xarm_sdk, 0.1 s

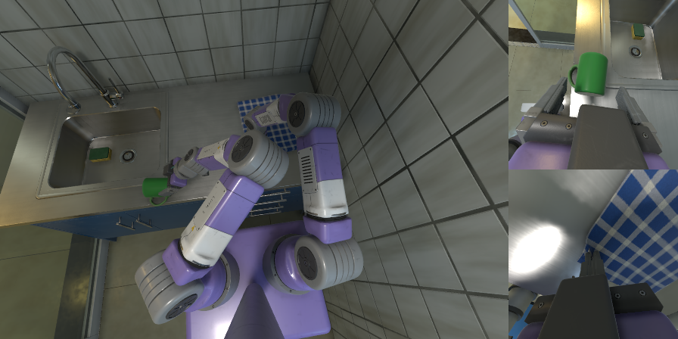R 505 -88 17, 0 0 -100, 76 -65 0, 2. L 378 273 105, 9 70 -71, 99 -13 0, 94. Camera 29 -9 884, 40 -6 -91, -15 -99 0
right.set_servo_cartesian([505.0, -87.7, 17.3, 179.8, 0.1, 49.4])
right.set_gripper_position(21)
left.set_servo_cartesian([377.8, 272.9, 105.3, 180.0, -45.1, 82.8])
left.set_gripper_position(850)

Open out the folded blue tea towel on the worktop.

right.set_servo_cartesian([507.7, -90.0, 29.3, 179.9, 0.2, 49.4])
right.set_gripper_position(28)
left.set_servo_cartesian([377.5, 277.6, 105.8, 180.1, -41.6, 82.7])
